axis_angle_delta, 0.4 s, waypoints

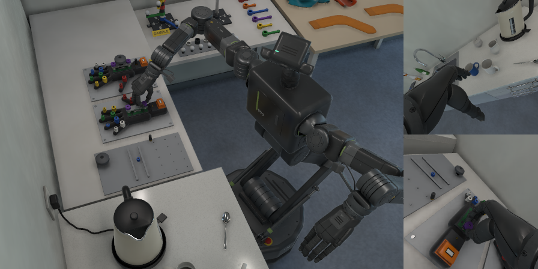R 412 -406 937, 0 1 -100, 100 -1 0, 12, tips 11 33 124, 24 59 125, 6 61 125, -9 41 57, -21 40 52. L 351 504 1199, 0 0 -100, -100 0 0, 96, tips 15 12 123, 21 -106 124, 4 -106 125, -13 -107 122, -28 -104 102. Base. Camera 914 705 2250, -37 -50 -78, -83 55 4

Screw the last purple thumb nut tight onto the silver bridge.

right position: 0.0 -0.1 0.0; rotation: 0.00 -0.01 -1.00 7.0; gripper: 0.0; thumb: 1.0 3.0 -1.3; index: -0.3 -1.4 -0.6; middle: -0.1 -1.7 -0.8; ring: 0.0 0.2 -0.1; little: 0.0 0.1 -0.1
left position: 0.0 0.0 0.0; rotation: 0.83 0.56 -0.05 0.1
base: 0.0 0.0 0.1
